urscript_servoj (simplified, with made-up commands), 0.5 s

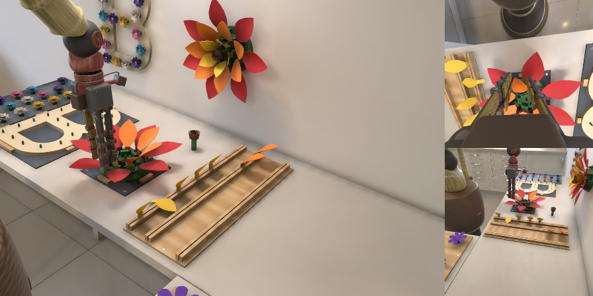R joints -18 -12 53 97 -10 44 -164, 450 102 86, 0 -12 -99, -15 98 -12, 35. Torso joints 216. Base. Camera 53 -737 647, 59 62 -51, 74 -66 6
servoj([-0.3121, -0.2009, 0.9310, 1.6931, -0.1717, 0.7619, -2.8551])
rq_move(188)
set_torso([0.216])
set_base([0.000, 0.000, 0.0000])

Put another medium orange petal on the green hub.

servoj([-0.3132, -0.1820, 0.9395, 1.6833, -0.1753, 0.7461, -2.8495])
rq_move(189)
set_base([0.000, 0.000, 0.0001])
